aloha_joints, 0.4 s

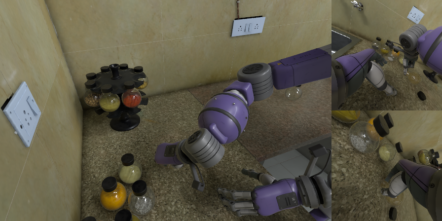R joints 90 32 -79 68 28 -91 65, 608 -320 38, -26 -37 -89, 81 -58 0, 12, tips 15 27 124, 16 65 125, 6 44 68, -10 40 59. L joints 82 19 -94 107 -9 -61 151, 488 -158 97, 26 -82 -50, -95 -30 0, 86, tips 15 4 124, 21 -97 126, 4 -98 125, -12 -98 122. Torso joints 441. Camera 743 64 534, -26 -78 -56, -94 34 -4
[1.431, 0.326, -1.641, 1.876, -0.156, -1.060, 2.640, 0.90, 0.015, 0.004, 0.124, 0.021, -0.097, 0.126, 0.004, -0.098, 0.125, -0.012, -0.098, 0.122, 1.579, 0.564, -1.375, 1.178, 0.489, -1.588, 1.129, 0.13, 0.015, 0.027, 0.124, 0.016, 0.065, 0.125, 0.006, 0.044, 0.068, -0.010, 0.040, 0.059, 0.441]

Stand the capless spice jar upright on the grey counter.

[1.432, 0.326, -1.640, 1.877, -0.156, -1.062, 2.639, 0.90, 0.015, 0.004, 0.124, 0.021, -0.098, 0.125, 0.004, -0.098, 0.125, -0.012, -0.098, 0.122, 1.589, 0.773, -1.289, 1.443, 0.591, -1.543, 1.205, 0.00, 0.016, 0.038, 0.121, 0.017, 0.054, 0.122, 0.006, 0.044, 0.064, -0.010, 0.041, 0.057, 0.441]
